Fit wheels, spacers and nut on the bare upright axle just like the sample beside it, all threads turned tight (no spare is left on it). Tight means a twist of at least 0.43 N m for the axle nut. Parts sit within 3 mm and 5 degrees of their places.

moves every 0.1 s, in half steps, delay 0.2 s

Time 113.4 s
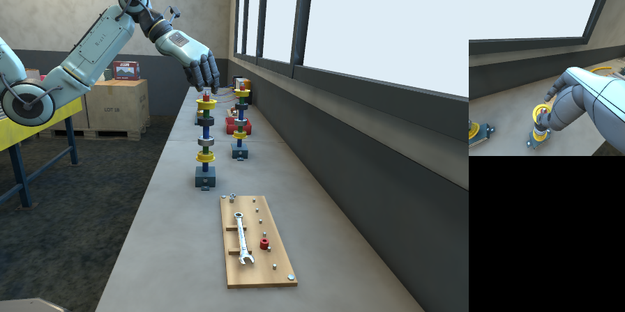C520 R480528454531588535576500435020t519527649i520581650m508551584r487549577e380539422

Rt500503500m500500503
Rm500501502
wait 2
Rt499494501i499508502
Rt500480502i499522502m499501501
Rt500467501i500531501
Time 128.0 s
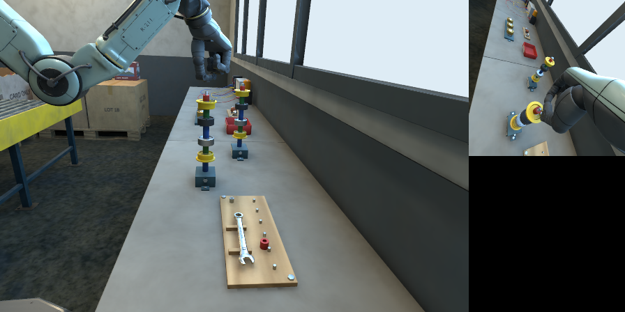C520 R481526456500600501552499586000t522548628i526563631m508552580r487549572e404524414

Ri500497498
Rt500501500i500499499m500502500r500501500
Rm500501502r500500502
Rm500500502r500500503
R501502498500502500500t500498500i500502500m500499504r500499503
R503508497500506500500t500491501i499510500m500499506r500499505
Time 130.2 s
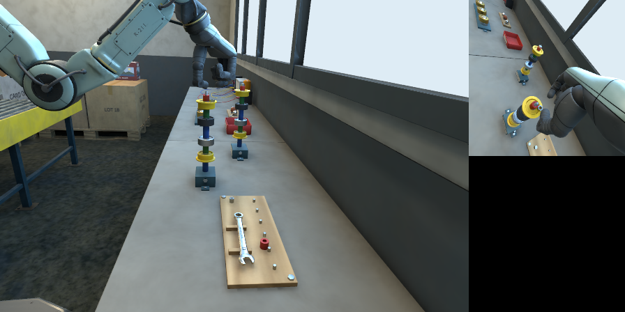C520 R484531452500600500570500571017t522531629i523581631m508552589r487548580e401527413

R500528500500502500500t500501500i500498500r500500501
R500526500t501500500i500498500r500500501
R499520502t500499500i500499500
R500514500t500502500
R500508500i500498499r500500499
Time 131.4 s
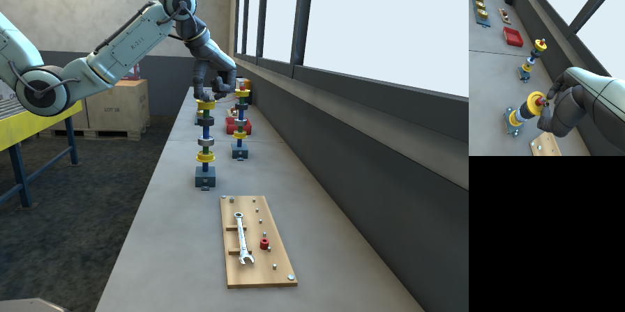C520 R484539452500600500571500571011t522535629i523578631m508552589r487548580e397530413

R500510500
R500510500
hold
R500500500
hold
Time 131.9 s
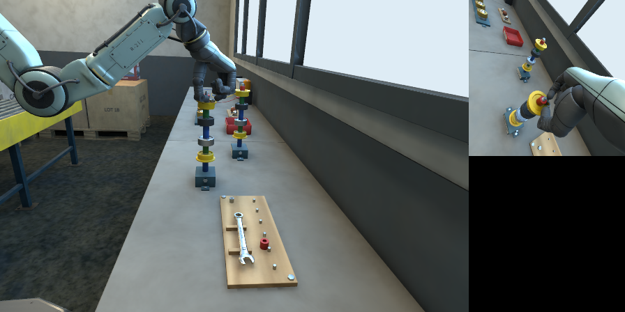C520 R484540452500600500571500571011t522535629i524578630m508552589r487548580e397530413

hold
hold
hold
hold
Rt500502500i500497500
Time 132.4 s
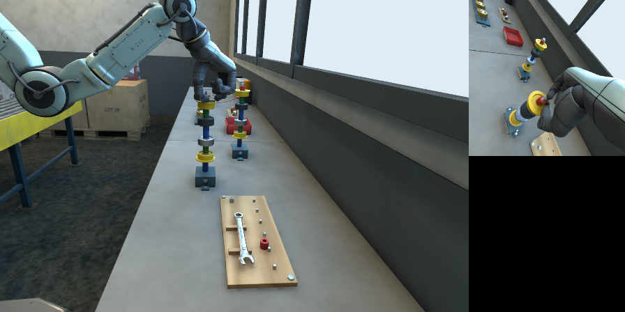C520 R484540452500600500571500571011t522535629i524578631m508552589r487548580e397530413

R500502500t500504500i500495500
R498504499t500504500
Rt500503500i501495500
R500504500i501495500
Rt500502500
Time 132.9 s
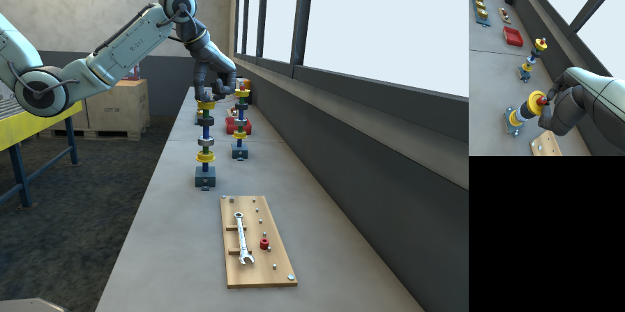C520 R484540452500600500571500571005t522539629i524573630m508552589r487548580e397530413

R500504500t500502500i500496501
Rt500499500i500500501
Rt500501499i500499500m500500499r500500498
Rt500503498i500498499m500500496r500500496
Rt500504499i500497499
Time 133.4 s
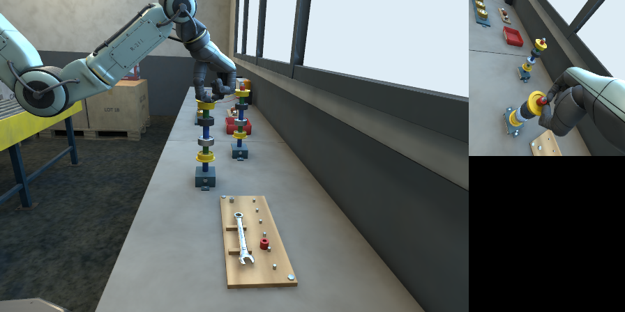C520 R484540452500600500571500571002t522540629i525568630m508552589r487548580e397530413

Rm500500496r500500496
Rm500500496r500500497
Rt501504499i501496499m500500496r500500497
Rm500500496r500500497
hold
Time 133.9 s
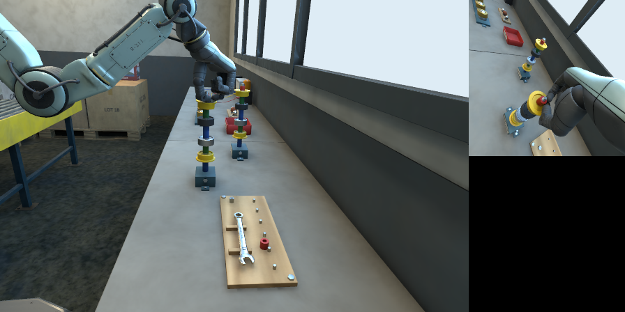C520 R484540452500600500571500571000t522541628i525568630m508552583r487548574e397530413

R500506500m500500496r500501497
hold
R500504500
Rm500502498r500501498
hold
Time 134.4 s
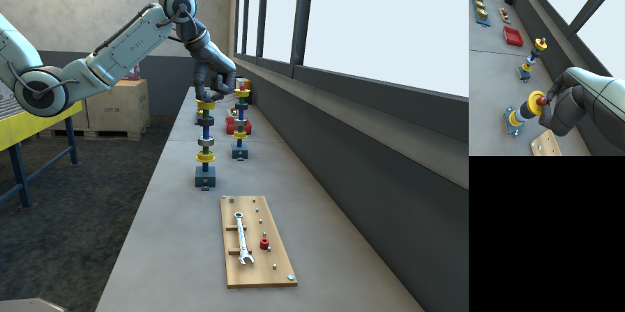C520 R484540452500600500571500571000t522541629i525568630m508553577r487550570e397530413

hold
R498498499r500502499
R498492499
R500486500
R500480500
R500476500t500505498i500495498
R500476500
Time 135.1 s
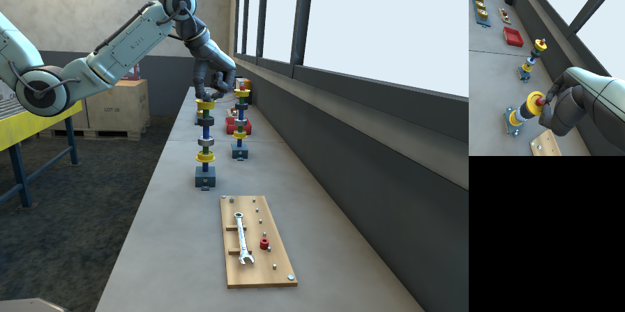C520 R484538452500600500571500571001t522541629i525568630m508555575r487552567e397530413

R500480500
R502482501
R500488500
hold
hold
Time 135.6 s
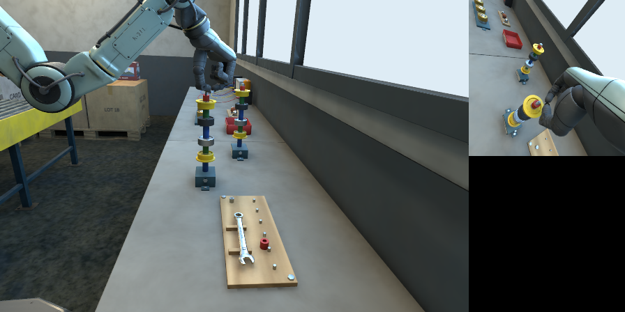C520 R484532452500600500571500571001t522541629i524568631m508555575r487552567e400528413

hold
R496498505
R489494511
R484494513
R482498514
R487500512
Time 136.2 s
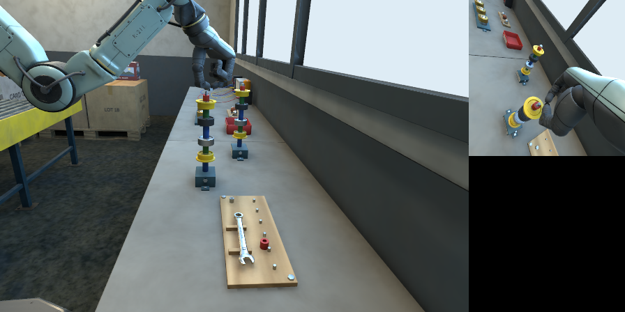C520 R483531453500600500571500571001t522541629i524568631m508555575r487552567e400528414

R493500506
R497500501
hold
R500500500
hold
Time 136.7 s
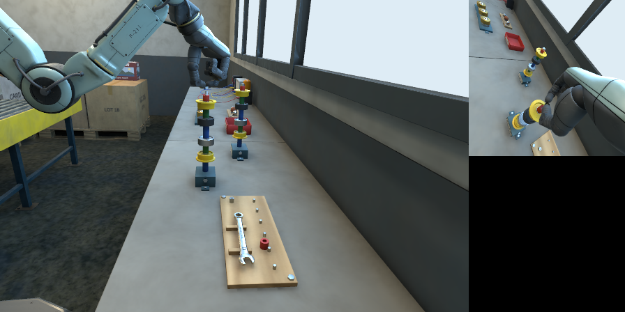C520 R480531456500600500571500571001t522541629i524568631m508555575r487552567e398529415

hold
R503500499503500510500
R505502498507500520500
R505502498509500522500
R503504499507500520500
R501500498505500510500
R498500499501500503500
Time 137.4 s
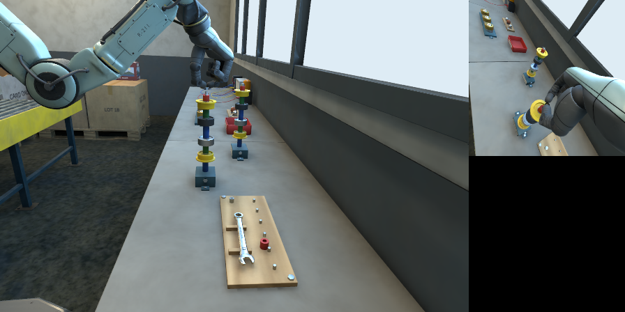C520 R480531456488599504570506571001t522541629i524568631m508555575r487552567e402526414

hold
R500500500
hold
R502502501
R500504500
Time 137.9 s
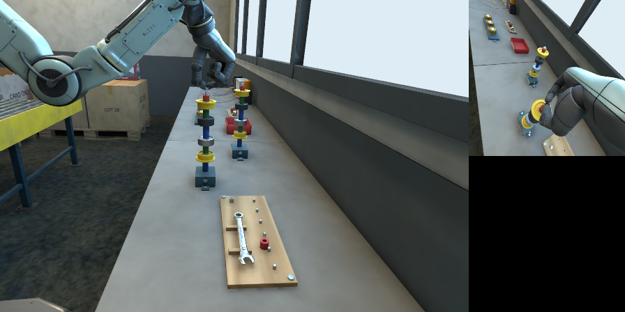C520 R480532456483598506570508571001t522541629i524568631m508555575r487552567e404524414

R500504500
R500506500
R500506500
R500506500
R500504500
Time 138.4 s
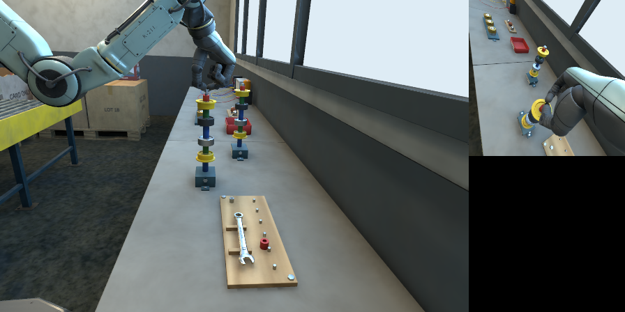C520 R480533456483598506570508571001t522541629i524567631m508555575r487552567e404525414

R500500500
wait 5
R500500500500502500500t502505498i501495497
R501500498500516500500
R501500498500530500500
R501500498500534500500
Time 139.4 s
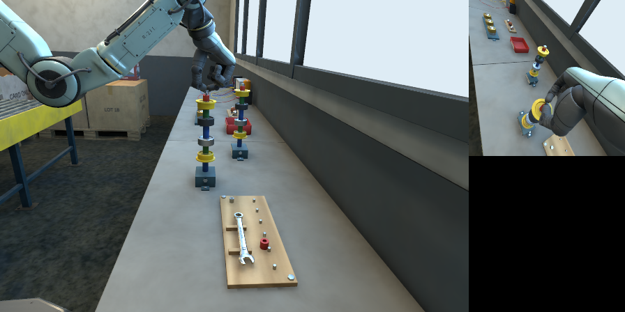C520 R480533456483598506570508571001t522541629i525567631m508555575r487552567e403525414

R499500497500536500500
R499500497500536500500
R498500499500536500500
R498500499500536500500
R498500499500534500500
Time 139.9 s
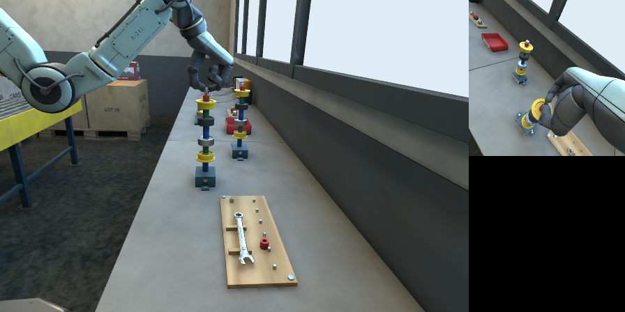C520 R480533455486598512589508545001t523540629i525567631m508555575r487552567e398529415

R498500499500534500500
R498500499498536499500
R498500499498536499500
R499500497500536500500
R498500499500534500500
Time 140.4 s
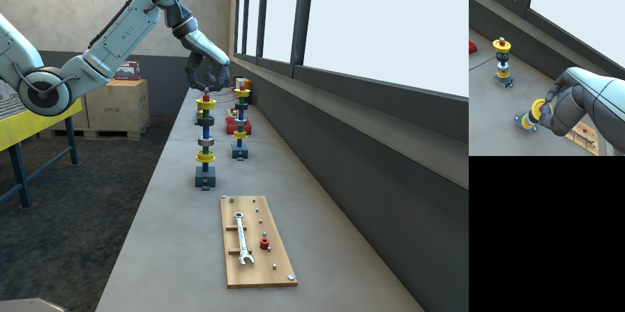C520 R480533455491598516599507511001t523541629i525567631m508555575r487552567e394531418

R498500499500532500500
R498498499500520500500
hold
hold
hold
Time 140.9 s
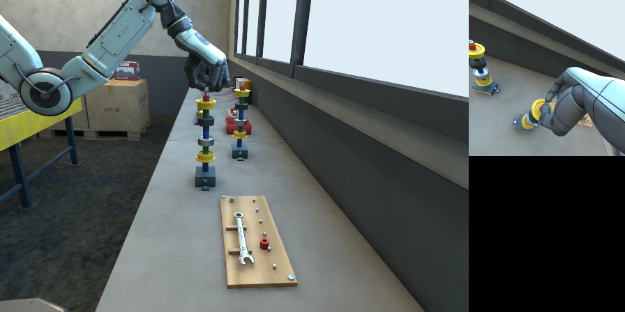C520 R480533455496598518598508482001t523541629i525567631m508555575r487552567e392532422

hold
Rt500502499i501497498
Rt500500499i500499500
Rt500499500i500501500
hold
Rt500498501i500502500
Rt500497500i499505500m500499505r500498504
Rt500494500i499508500m500498508r500499506
Rt500492500i499510500m500498509r500499506
Rt500490500i499511500m499500507r500499506
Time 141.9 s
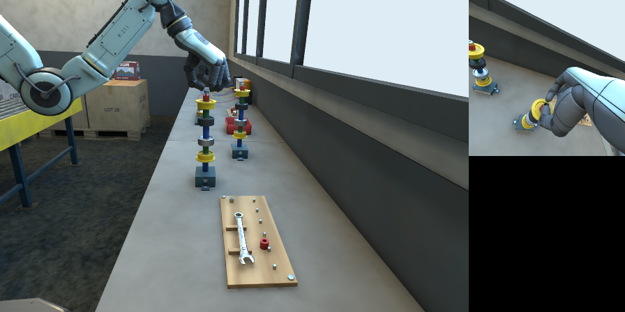C520 R480533455496598518598507482006t523538629i524571631m508554578r487551570e392532422

Rt500491501i499509500m499500506r500498505
Rt499495500i499506500r500498505
Rt499499500m500500502
Rt500501499
hold
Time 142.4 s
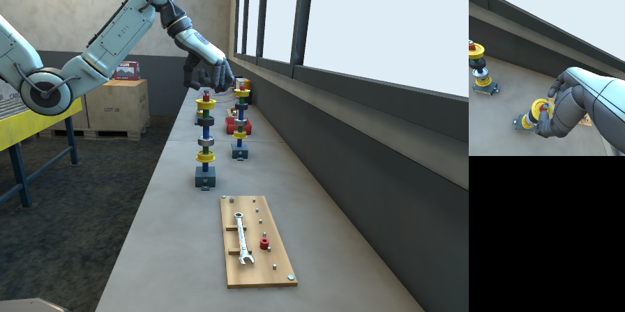C520 R480533455496598518598507482024t522526629i522586631m507552589r487548579e392532422

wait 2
R500496500496496499500
R499486502489490496500
R499480504485486494500
R499482504484486496500
R499486502484486496500
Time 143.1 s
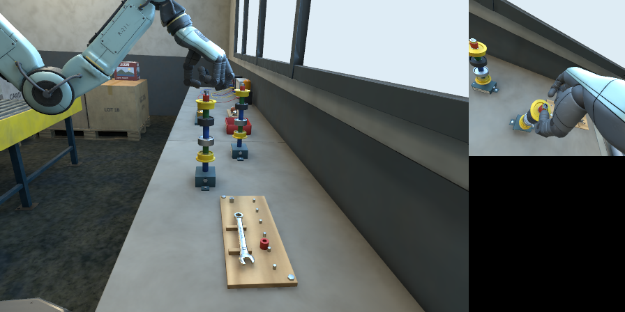C520 R480531455497599513599504487023t522527629i522586631m508552589r487548580e392531423

R499486502485484494500
R499488502489488496500
R499494502
hold
R500500500500500500500
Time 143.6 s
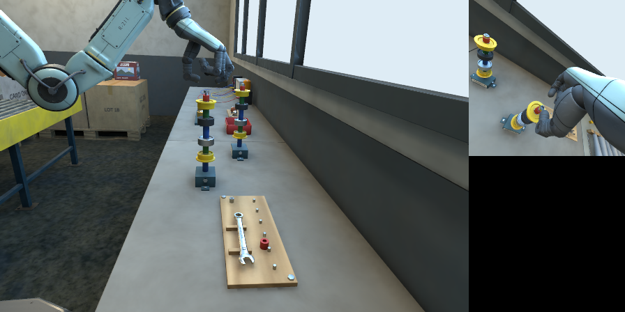C520 R480527455500600500600500499023t522527629i522586631m508552589r487548580e393530426

hold
Rt500499501i500501502m500500501
Rt500493510i500509512m500501514
Rt501480518i501524518m499516539
Rt501469517i506532514m499551554
Rt500470508i507522506m501566541
Rt497483501i506508501m502551518
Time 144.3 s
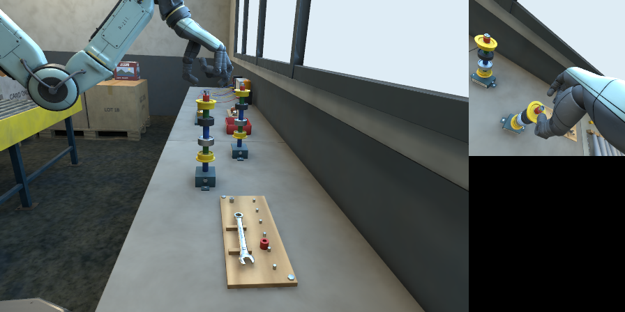C520 R480527455500600500600500499040t523518640i522599645m507555609r487548580e393530426

Rt496492498i504505499m501526502
Ri502504499
Rm500504499
Rt500499500
hold
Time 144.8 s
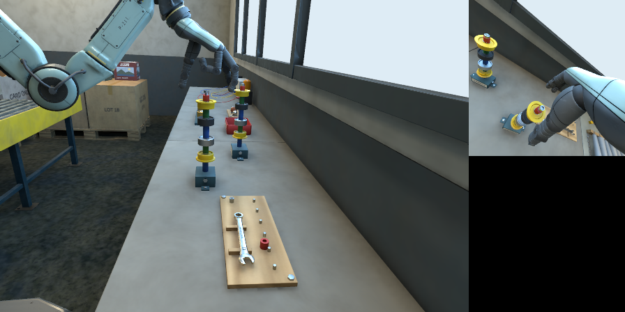C520 R480527455500600500600500499115t520488648i531625649m508624650r487548580e393530426

hold
R498502499
R485506501
R469510503
R456512505
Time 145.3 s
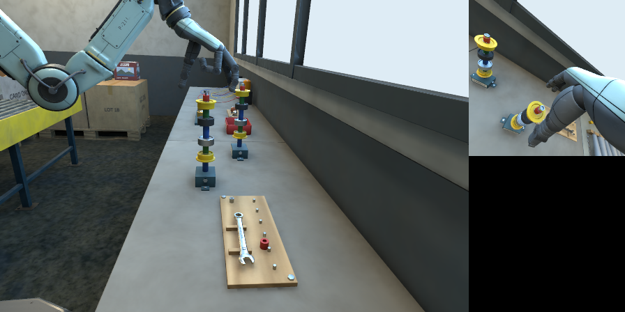C520 R480528455500600500600500499115t520487647i531625649m508626650r487548580e393530426

R449514511
R442510534
R441504548
R462502511
R486500458
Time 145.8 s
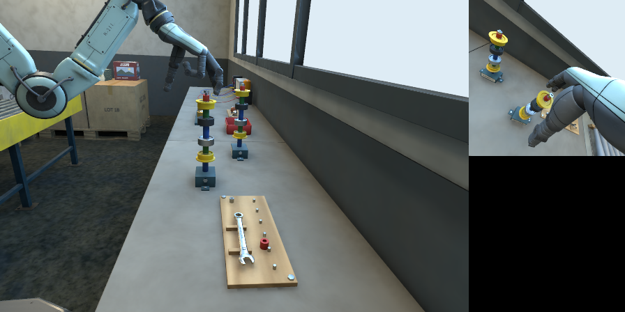C520 R467531459501600500600499499115t520487647i531625649m508626650r487548580e384535426

R501500430
R509500424m493497501
R530500466m488488503
R542500525i495494502
R508502565i497495502m500499500
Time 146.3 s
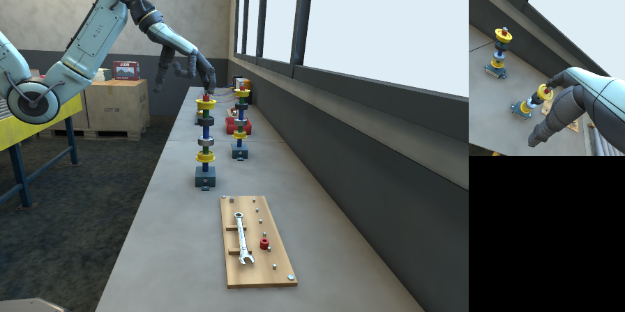C520 R464531453501600500600499502115t520487647i535631647m510630649r487548580e381538422

R464504568i499499500m501501500
R463500514
R485496454i501501500m501501500
R500498427
R511500427m496498500
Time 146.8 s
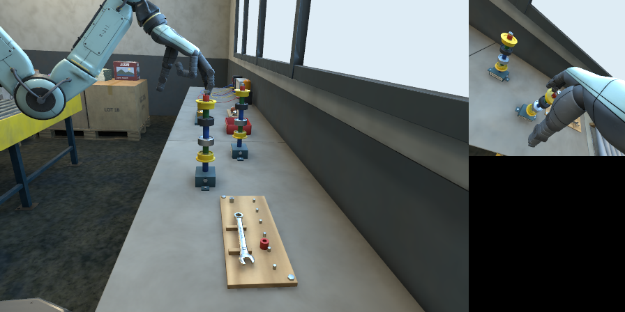C520 R463531462501600499600499499115t520487647i530624649m508625650r487548580e381536427

R535500464m489496501
R545498511m487487503
R509498550i497497501m495497501
R465502566i499499500m499500500
R463502520
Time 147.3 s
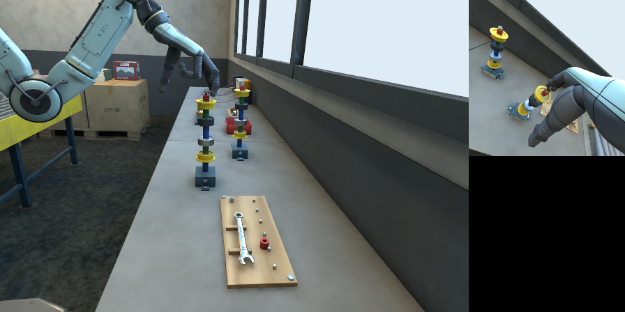C520 R468531454500600500600500500115t520487647i531626649m509625650r487548580e385536424

R483498459m501500500
R500498427
R511500425m496499500
R536500462m487498501
R551500502i497500501m482494502
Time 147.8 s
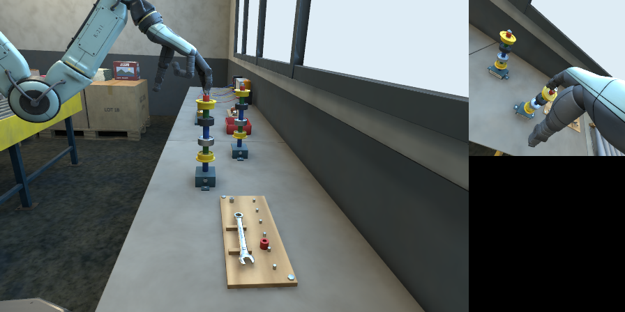C520 R462531457501600500600499503115t520487647i533625649m520627649r487548580e381538424

R511498545i498500500m493495501
R464500561m500499500
R462500522i499500500
R482500463m502499500
R500500427m501499500
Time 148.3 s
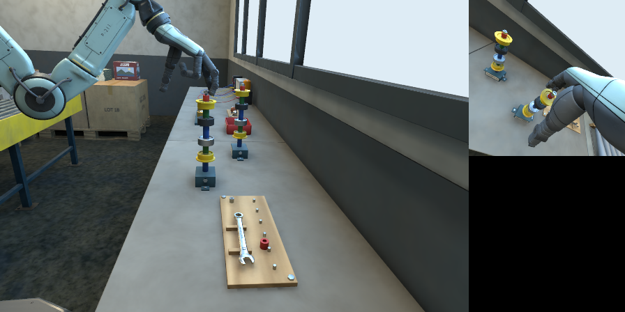C520 R465531461500600500600500499115t520487647i530623650m506627650r487548580e383536427

R512500423m497497501
R534498462m490494502
R542498518m493488502
R507500556i496497501m497498500
R465502564i500499500m499501500
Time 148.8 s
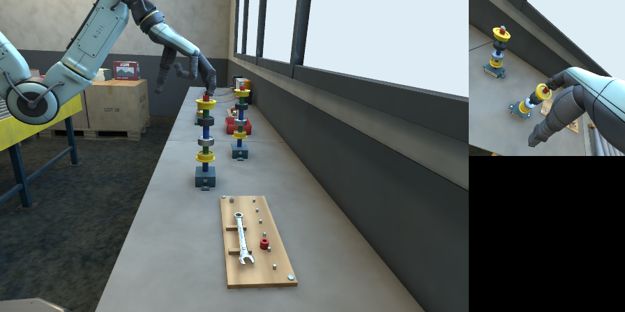C520 R466531453501600500600499502115t520487647i534628648m511627650r487548580e383537422

R465502514m500502500
R484498458i501502499m500501500
R499498429
R511500425m496499500
R536500462m489497501
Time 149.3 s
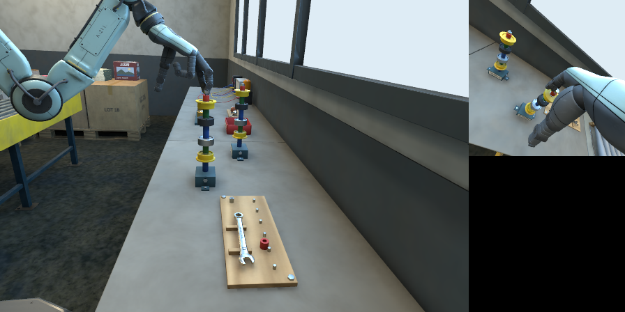C520 R462531459501600500600499500115t520487648i530620651m514627650r487548580e381537425

R547500512m486487503
R511498545i496507498m495496501
R465500557i498506498m499500500
R463500518i500504499
R482500468
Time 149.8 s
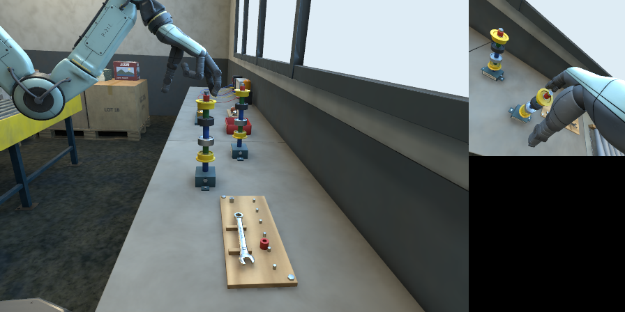C520 R467531457500600500600500500115t520487647i531621650m507625650r487548580e384535426

R498500461
R502500471m496496501
R503500480m493495501
Rm491494502
R501500479m490493502
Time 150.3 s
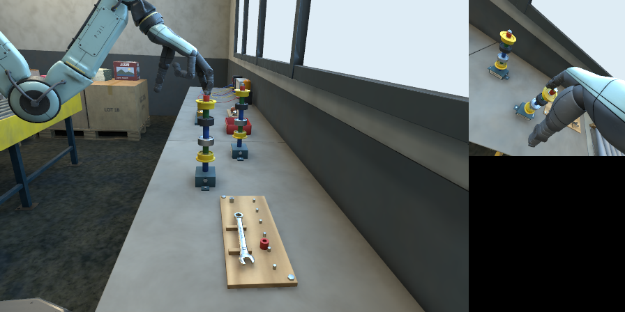C520 R462531458501600500600499502115t520487647i531624650m517630649r487548580e381537425

R504500456m489492502
R508500434m488491502
R526500465m486484503
R542498520i495498501m496495500
R510502557i494496501m502503499
